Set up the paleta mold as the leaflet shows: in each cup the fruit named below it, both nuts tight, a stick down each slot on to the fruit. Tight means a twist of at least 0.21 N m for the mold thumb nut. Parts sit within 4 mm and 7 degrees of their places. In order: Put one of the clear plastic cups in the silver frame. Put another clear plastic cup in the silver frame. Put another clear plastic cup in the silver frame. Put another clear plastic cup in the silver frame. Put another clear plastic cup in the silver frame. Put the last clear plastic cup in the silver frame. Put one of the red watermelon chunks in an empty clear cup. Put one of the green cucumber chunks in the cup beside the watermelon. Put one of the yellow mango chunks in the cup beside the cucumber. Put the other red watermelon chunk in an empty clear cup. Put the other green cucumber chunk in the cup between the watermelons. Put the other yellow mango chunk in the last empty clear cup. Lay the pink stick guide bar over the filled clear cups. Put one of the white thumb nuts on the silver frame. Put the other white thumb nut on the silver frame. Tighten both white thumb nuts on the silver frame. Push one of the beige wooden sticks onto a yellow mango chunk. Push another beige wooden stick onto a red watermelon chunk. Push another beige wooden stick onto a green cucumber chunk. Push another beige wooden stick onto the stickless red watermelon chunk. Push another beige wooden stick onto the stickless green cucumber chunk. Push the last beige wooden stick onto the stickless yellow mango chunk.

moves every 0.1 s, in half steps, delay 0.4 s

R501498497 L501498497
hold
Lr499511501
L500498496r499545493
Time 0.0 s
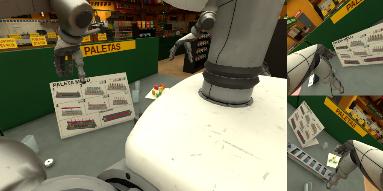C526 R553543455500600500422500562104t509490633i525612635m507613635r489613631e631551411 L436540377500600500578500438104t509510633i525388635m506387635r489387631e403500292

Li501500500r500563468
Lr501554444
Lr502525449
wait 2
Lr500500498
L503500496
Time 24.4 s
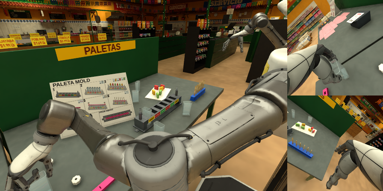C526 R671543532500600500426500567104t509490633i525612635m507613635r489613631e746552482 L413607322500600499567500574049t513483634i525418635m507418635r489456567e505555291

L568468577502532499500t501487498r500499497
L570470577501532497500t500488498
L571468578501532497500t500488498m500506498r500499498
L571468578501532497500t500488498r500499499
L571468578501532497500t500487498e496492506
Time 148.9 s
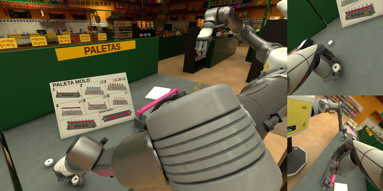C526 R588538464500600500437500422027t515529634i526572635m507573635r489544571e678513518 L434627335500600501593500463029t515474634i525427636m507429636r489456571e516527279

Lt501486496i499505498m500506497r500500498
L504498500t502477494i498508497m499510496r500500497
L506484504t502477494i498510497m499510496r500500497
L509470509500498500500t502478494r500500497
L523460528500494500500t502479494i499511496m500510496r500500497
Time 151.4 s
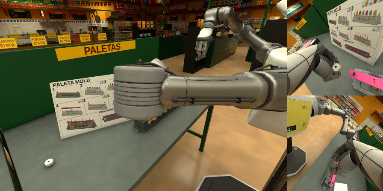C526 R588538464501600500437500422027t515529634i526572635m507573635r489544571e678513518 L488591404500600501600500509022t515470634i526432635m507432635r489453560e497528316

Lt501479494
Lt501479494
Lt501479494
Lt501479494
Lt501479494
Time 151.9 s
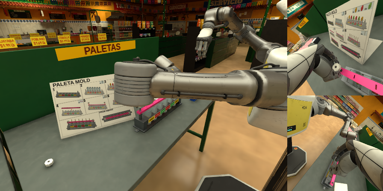C526 R588538464500600500437500422027t515529634i526572635m507573635r489544571e678513518 L494591413499600500599501514022t515470634i526432635m507432635r489453560e495530331

Lt501479494
L501500497t501479494
Lt501479494
L501498497t501479494
Lt501479494
Lt501479494
L504500498t501479494
L505502497t501479494
L503506496t501479494
L501508497t501479494
L502508499t501479494i498511497
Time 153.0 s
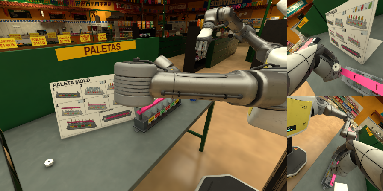C526 R588538464500600500437500422027t515529634i526572635m507573635r489544571e678513518 L494591412500600500599500514022t515470634i526432635m507432635r489453560e495530331

L502510499t501479494
L502510499t501479494
L502508499t501479494
L501506497t501479494
Lt501479494
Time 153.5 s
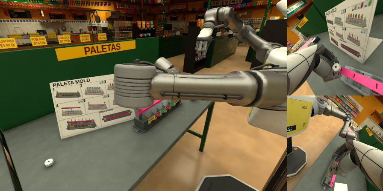C526 R588538464500600500437500422027t515529634i526572635m507573635r489544571e678513518 L494593412500600500599500514022t515470634i526432635m507432635r489453560e495531331

L502498499t501479494
Lt501479494
Lt501479494
Lt500489497i499506498m500505498
Lt500499500i500501500m500501500
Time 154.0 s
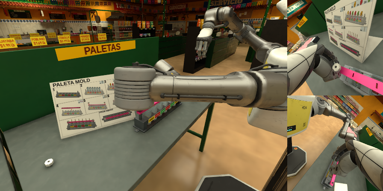C526 R588538464500600500437500422027t515529634i526572635m507573635r489544571e678513518 L494596412500600500599500514022t515470634i526431635m507432635r489453560e494532331

Lt500501500i500499500m500499500
hold
Lt500500499i500499500m500499500
Lt500501500i500499500m500499500
Lt499504500i500495500m500495500
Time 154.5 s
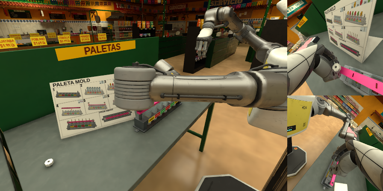C526 R588538464500600500437500422027t515529634i526572635m507573635r489544571e678513518 L494596412500600500599500514024t515472634i526431636m507432636r489453560e494532331

Lt499508500i500490499m500489499r500502505
Lt498509500i500489500m500488500
Lt499508500i500491500m500490500r500501506
Lt499503500r500501506
Lr500501505
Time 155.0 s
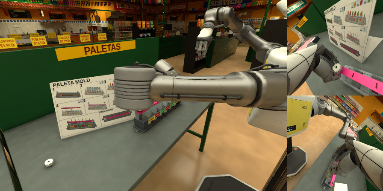C526 R588538464500600500437500422027t515529634i526572635m507573635r489544571e678513518 L494596412500600500599500514031t514475634i526427636m507428635r489453560e494532331

Lr500501504
Lr500501502
L502500499
hold
hold
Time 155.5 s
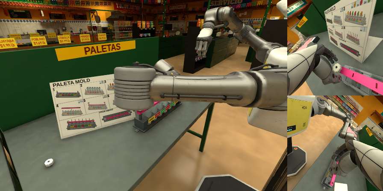C526 R588538464500600500437500422027t515529634i526572635m507573635r489544571e678513518 L494596412500600500599500514051t513483634i526416635m507416635r489456570e494532331

L501498497
hold
L502496499
L502488499
L502476499
L492464493
L475458481500502500500
L454470467
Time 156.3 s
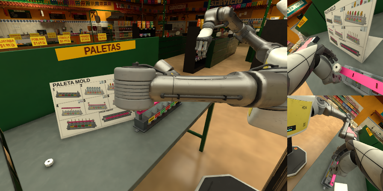C526 R588538464500600500437500422027t515529634i526572635m507573635r489544571e678513518 L494596412500600500599500514050t513483634i526416635m507416635r489457571e494532331

L433496456500504500500e511488438
L417516448500504500500e514494435
L415524447500504500500
L415528447500504500500
L417530446501504502500
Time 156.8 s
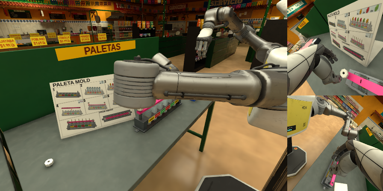C526 R588538464500600500437500422027t515529634i526572635m507573635r489544571e678513518 L488588409500600500599500513050t513483634i526416635m507416635r489457571e496528324

L417528446501504502500
L417528446501506502500
L417528446e511502472
L417528446501504502500
L416526449501504502500
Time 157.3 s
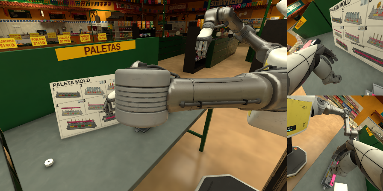C526 R588538464500600500437500422027t515529634i526572635m507573635r489544571e678513518 L465594395501600500600499509050t513483634i526416635m507416635r489457571e500528308

L416528449501504502500
L417528448501504502500
L417528448501504502500
L415528447502504504500
L416528449502504504500e492520515
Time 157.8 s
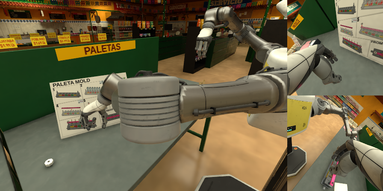C526 R588538464500600500437500422027t515529634i526572635m507573635r489544571e678513518 L441602380501600500600499504050t513483634i526416635m507416635r489457571e502529301

L418528449501504502500e489522523
L418528449499504503500e487526531
L426530455499504503500
L437530460501504502500
L456528471
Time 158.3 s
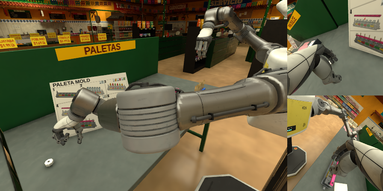C526 R588538464500600500437500422027t515529634i526572635m507573635r489544571e678513518 L418611366501600500600499500050t513483634i526416635m507416635r489457571e501534302

L474524484
L490516494
L499506498499500503500
hold
hold
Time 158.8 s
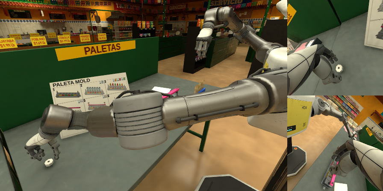C526 R588538464500600500437500422027t515529634i526572635m507573635r489544571e678513518 L399619354502600501600498497050t513483634i526416635m507416635r489457571e498541310

hold
hold
hold
L505496502
hold
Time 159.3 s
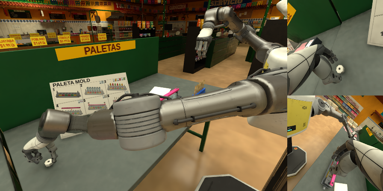C526 R588538464500600500437500422027t515529634i526572635m507573635r489544571e678513518 L397621354501600500600499496050t513483634i526416635m507416635r489457571e498543312

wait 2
L502504504t501496500i499504500m500504500
L503510505t501495500i499505500m500505500
L503516505499500503500i500505500m500505500
L503516501t501496500i500505500m500505500
L504514498t501496500i500505500m500505500
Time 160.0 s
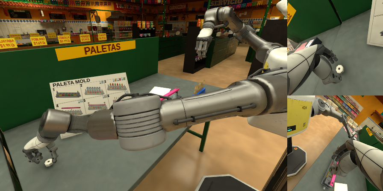C526 R588538464500600500437500422027t515529634i526572635m507573635r489544571e678513518 L397621354501600500600499496050t513483634i526416635m507416635r489457571e498543311

L504510498i500505500m500505500
Lt501496500i500505500m500505500
Lt501496500i500505500m500505500
Li500505500m500505500
L503498501t501496500i500505500m500505500
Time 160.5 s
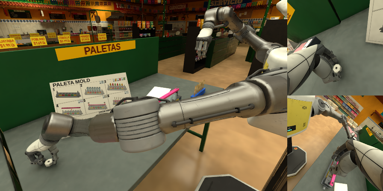C526 R588538464500600500437500422027t515529634i526572635m507573635r489544571e678513518 L397626354500600500600500496037t514477634i525424635m507423635r489457571e498546313

Lt500501500i500501500m500505500
Lt500495499i500502499m500502499
Lt501487497i499506498m500505497r500499497
L503496501t502478494i499510497m499507496r500500497
L503482501t502478494m499509496r500500497
L505460502500502500500t502479494i498511497m499510496r500500497
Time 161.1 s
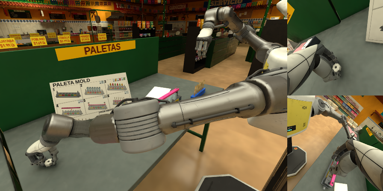C526 R588538464500600500437500422027t515529634i526572635m507573635r489544571e678513518 L397627354500600500600500496026t515473634i526431636m507431636r489457571e498547313

L513426507500504500500t502479494r500500497
L523398515500508500500t502479494r500500497e507442478
L546388533500516500500t502479494r500499497e511432470
L567396549499524498500t501479494r500499497
L584420565499534498500t501479494r500499497
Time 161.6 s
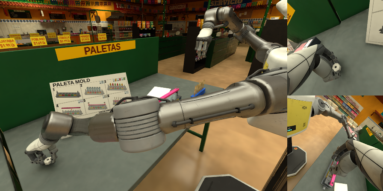C526 R588538464501600500437500422027t515529634i526572635m507573635r489544571e678513518 L397623355500600500600500496023t515471634i526432635m506431635r489456568e498545312

L598446578499540498500t501479494r500499497
L605470584501542497500t501479494
L609484586501544497500t501479494r500499498
L611490587501544497500t501479494r500499499e504484498
L611492587501544497500t501479494
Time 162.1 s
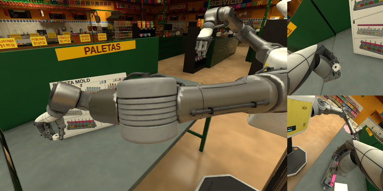C526 R588538464500600500437500422027t515529634i526572635m507573635r489544571e678513518 L411598366499600500597501477023t515471634i526432635m506432635r489455563e502529301

L614492588501544497500t501479494
L614494588501544497500t501479494
L612494589501546497500t501479494
L612494589501546497500t501479494m500509497
L611492587501544497500t501479494e481498548
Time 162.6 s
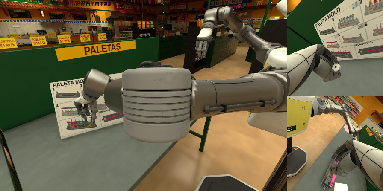C526 R588538464501600500437500422027t515529634i526572635m507573635r489544571e678513518 L440593389499600499581501441023t515471634i526432635m506432635r489454560e505524298

L611494587501544497500t500479494
L611492590500544500500t500479494
L612494589500544500500t500479494
L611494587501544497500t500479494
L610492585501544497500t500479494e482504588
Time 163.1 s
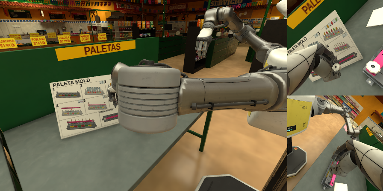C526 R588538464501600500437500422027t515529634i526572635m507573635r489544571e678513518 L470592412499600500550500413023t515471634i526432635m506431635r489454560e501525305

L610494585502544499500t500479494e485502595
L611494587502544499500t500479494e490502604
L610492585500544500500t500479494
L610492585500544500500t500479494
L608494584502542499500t500479494
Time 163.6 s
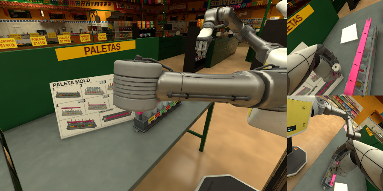C526 R588538464501600500437500422027t515529634i526572635m507573635r489544571e678513518 L499591436500600499511499401023t515471634i526432635m506431635r489454560e496526324

L608492584502542499500t500479494
L607494583502544499500t500479494e527502621
L607494583501542497500t499479494e536502621
L597498576502538499500t499479494
L581504562502532499500t499479494
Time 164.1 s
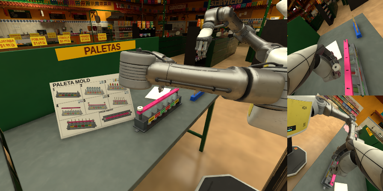C526 R588538464501600500437500422027t515529634i526572635m507573635r489544571e678513518 L530589461499600499469499405023t515471634i526432635m506431635r489454560e496527353

L553512538502520499500t499479494
L526514516502510499500t499479494
L507508501t499480494
L501502497t499480494
Lt499479494
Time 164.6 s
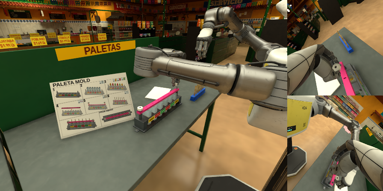C526 R588538464500600500437500422027t515529634i526572635m507573635r489544571e678513518 L557590482500600499436499423023t515471634i526432635m506431635r489454560e505529384

Lt499479494
Lt499479494
Lt499480494
L497498495t499480494
L496498493t499480494
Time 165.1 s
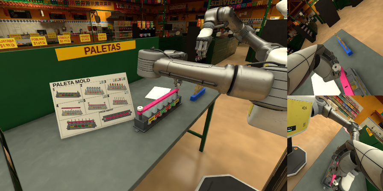C526 R588538464500600500437500422027t515529634i526572635m507573635r489544571e678513518 L560592485500600500433500426023t515471634i526432635m506431635r489454560e507531387

Lt499479494
Lt498479494
Lt498480494
Lt498480494
Lt498480494
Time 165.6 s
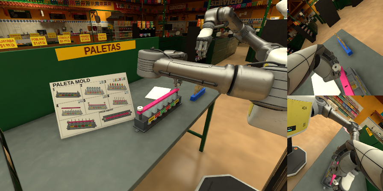C526 R588538464500600500437500422027t515529634i526572635m507573635r489544571e678513518 L560592484500600500433500426023t515471634i526432635m506431635r489454560e507532387

L500500500t498479494
L499504503t498479494
L501504502t498480494
L502504499t498480494
L501506497t498480494
L500508496t498480494
L500510496t498480494
L501508497t498480494
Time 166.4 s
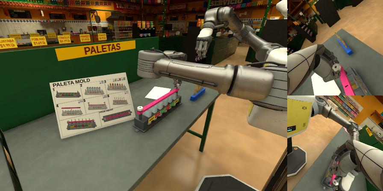C526 R588538464500600500437500422027t515529634i526572635m507573635r489544571e678513518 L560593485500600500433500426023t515471634i526432635m506431635r489454560e507532388

Lt498480494
Lt498480494
Lt497480494
Lt497480494
Rt500498500i500502500m500502500 Lt498486497i499507498m500506498
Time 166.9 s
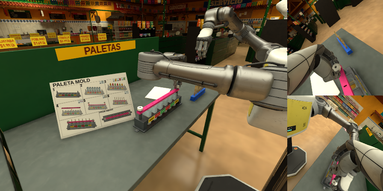C526 R588538464500600500437500422027t515529634i526572635m507573635r489544571e678513518 L560595485500600500433500426023t515471634i526432635m506431635r489454560e507534388

Rt499494500i500506500m500505500 Lt499497499i500502499m500502499
Rt499491500i500509500m500508500 L501500497t500501500i500499500m500499500
Rt498490500i500510500m500510500
Li500499500m500499500
Lt500501500i500499500m500499500
Lt500503500i500496500m500496500
Lt499507500i500490500m500491500r500502504
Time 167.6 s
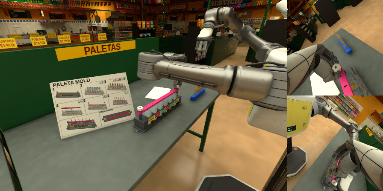C526 R588538464500600500437500422040t514523634i526579635m507579635r489544571e678513518 L560596485500600500433500426026t515473634i526431635m506430635r489454560e507534388

Lt499509500i500489500m500489500r500501506
Lt499508500i500490500m500490500r500501507
Lt499504500r500501506
Lr500501505
hold
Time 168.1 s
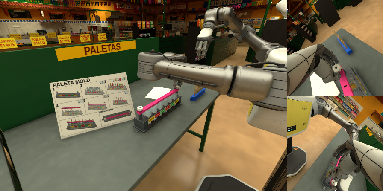C526 R588538464500600500437500422051t513517634i526584635m507585635r489544571e678513518 L560596485500600500433500426038t514478634i526423636m506424636r489455562e507534388

hold
Lr500500501
hold
hold
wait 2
L500496496
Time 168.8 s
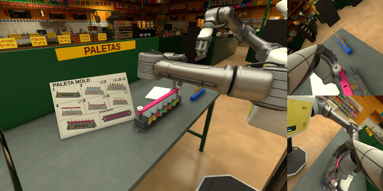C526 R588538464500600500437500422051t513517634i526584635m507585635r489544571e678513518 L560596485500600500433500426051t513483634i526416636m507416636r489456571e507534388

R499500498500496500500 L500492496
R494506501500490500500 L501478497
R488516506500480500500 L495468491e499476494
R479528511500468500500e457526508 L477466473500496500500e486472476
R471536517500458500500 L459470454500490500500
R463546519500446500500 L444482434500486500500
R458556523500436500500 L434492423500486500500
R455560527502430499500 L431494421500484500500
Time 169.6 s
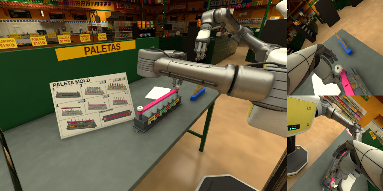C526 R586541466500600500447500415051t513517634i526584635m507585635r489544571e675515519 L559591484500600500433500425051t513483634i526416636m507416636r489456571e507531387

R455562530503428501500 L430496419498482501500e475490407
R455560527503428501500 L432498418497484499500e481488404
R455562527502430499500e401530474 L432496418499484498500
R456566529503430501500e411502471 L430498419500484500500
R458568528503432501500e421486468 L430498419498484501500
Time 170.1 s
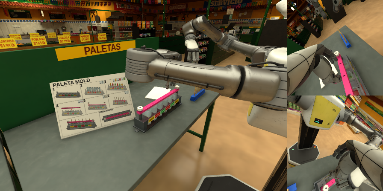C526 R575556473500600499501499400051t513517634i526584635m507585635r489544571e654528520 L542587466500600501444500417051t513483634i526416636m507416636r489456571e498527366

R465568524504442500500e430482468 L432498420498484501500
R471568519505454502500e448488473 L433498422498484501500
R482564514504468503500e461490480 L432496423498484501500
R491556509503480501500e474486484 L432494423498482501500
R496542506503490501500e481496489 L434498423498484501500
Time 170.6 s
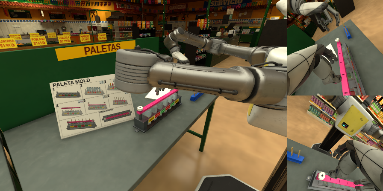C526 R563574481500600498562498421051t513517634i526584635m507585635r489544571e630533514 L522587444500600501458501409051t513483634i526416636m507416636r489456571e495524338

R500524504503496501500e490500494 L438500426499484498500
R503510501e494500496 L445504436500486500500
R504502500501500502500 L457508450498490501500
L473514469498494501500
L487514484498496501500
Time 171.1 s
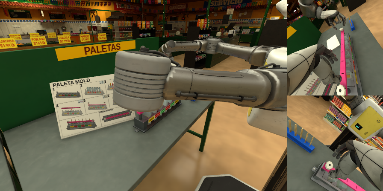C526 R559590484501600499578499437051t513517634i526584635m507585635r489544571e621531509 L503587422500600501473500404051t513483634i526416636m507416636r489456571e499521314

L496508493
hold
hold
hold
hold
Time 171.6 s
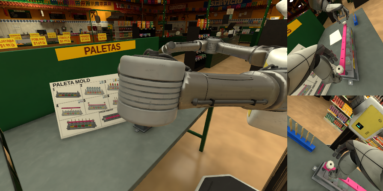C526 R559591484500600500578500437051t513517634i526584635m507585635r489544571e621531509 L494590412500600500480500402051t513483634i526416636m507416636r489456571e503521303

L504498503
L506498504
L506496504
hold
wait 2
R503506501t501506500i500497500m500497500e494498496 L504506498t501497500i500503500m500503500
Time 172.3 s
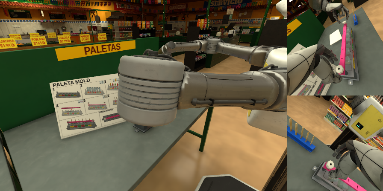C526 R559591484500600500578500437051t513517634i526584635m507585635r489544571e621531509 L494590413500600500480500402051t513483634i526416636m507416636r489456571e502521304

R504514504t501508500i500495500m500495500e494496496 L504516498t501495500i500505500m500505500
R504518504m500495500e494498496 L504520500t501495500i500505500m500505500
R505520502t501505500i500495500m500495500e494498496 L504522500t501496500i500505500m500505500
R504516500t501505500i500495500m500495500e492506497 L504518498t501496500i500505500m500505500
R502512499t501505500i500495500m500495500e494506496 L502514499t501496500i500506500m500505500
R502506499t501505500i500495500m500495500e494504496 Lt501496500i500506500m500505500
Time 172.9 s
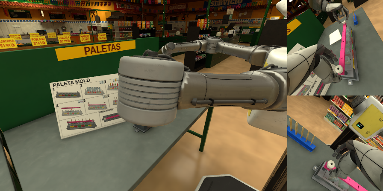C526 R559592484500600500578500437044t514522635i526581635m507582635r489544571e621530509 L494592412500600500480500402046t513481634i526418636m506418636r489456571e502522304

Rt501505500i500495500m500495500e499506498 L503500501500500500500t501496500i500506500m500505500
R504500500501502502500t500500499i500495500m500495500 L504500500500502500500t501496500i500506500m500505500
R504502500501508502500i499500500m500495500 L504500500500508500500t501496500i500501500m500505500
R503502501500524500500t500502500i499499500m500499500 L502500499500524500500t501496500m500500499
R503500501500542500500t501511498i499496499m500498499r500500499 L502502499498542501500i499504499m500503499
